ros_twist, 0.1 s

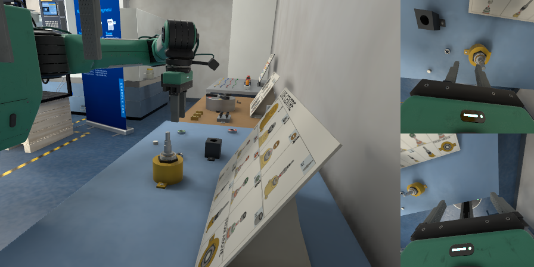R 446 -101 341, 0 -1 -100, 0 -100 1, 110. L 439 309 171, -1 1 -100, 0 -100 -1, 40. Base. Camera 665 -331 345, -23 92 -32, 97 26 4

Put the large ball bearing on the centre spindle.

right_twist: {linear: {x: 0.000, y: 0.005, z: 0.000}, angular: {x: 0.00, y: 0.00, z: 0.00}}
right_gripper: {position: 0.110}
left_twist: {linear: {x: 0.058, y: 0.227, z: -0.061}, angular: {x: 0.00, y: 0.00, z: 0.00}}
left_gripper: {position: 0.044}
cmd_vel: {linear: {x: 0.000, y: 0.000}, angular: {z: 0.00}}
